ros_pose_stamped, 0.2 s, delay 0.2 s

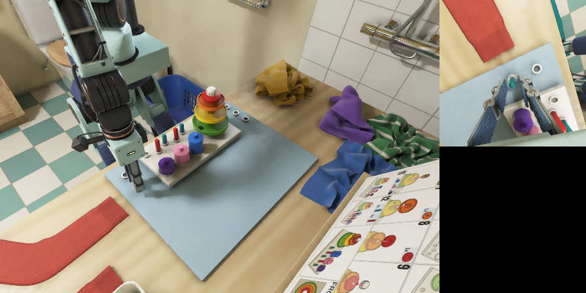R 413 -199 52, -1 1 -100, -99 15 1, 28. Base. Camera 839 -351 634, -46 50 -74, 70 71 4
pose: {position: {x: 0.4132, y: -0.1988, z: 0.0520}, orientation: {x: -0.651, y: 0.759, z: 0.006, w: 0.001}}
gripper: {position: 0.0277}
base: {forward: 0.0000, left: 0.0000, turn_left: 0.000}

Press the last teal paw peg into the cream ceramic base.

pose: {position: {x: 0.4136, y: -0.1997, z: 0.0411}, orientation: {x: -0.651, y: 0.759, z: 0.004, w: 0.002}}
base: {forward: -0.0002, left: -0.0001, turn_left: 0.000}
